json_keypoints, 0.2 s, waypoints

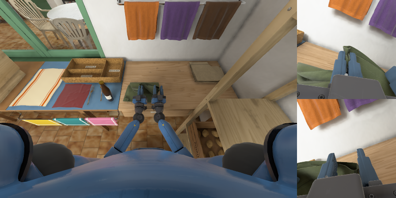R 570 -71 948, 98 1 20, 5 -98 -21, 40. L 566 55 948, 98 -4 20, -9 -97 21, 7. Base. Head 0 58. Camera 99 0 1539, 53 0 -85, 0 -100 0
{"right": {"points": [452.7, -71.4, 923.2, 568.8, -41.5, 953.8, 571.7, -99.8, 941.5]}, "left": {"points": [449.1, 60.3, 923.6, 565.2, 41.8, 950.9, 567.6, 68.4, 945.2]}, "base": [0.0, 0.0, 0.000], "head": [-0.001, 1.012]}

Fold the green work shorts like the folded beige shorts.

{"right": {"points": [446.3, -76.9, 925.3, 562.8, -46.6, 953.8, 565.7, -104.8, 941.5]}, "left": {"points": [449.0, 60.3, 923.7, 565.3, 43.3, 950.9, 567.3, 67.0, 945.8]}, "base": [-0.2, 0.0, 0.000]}
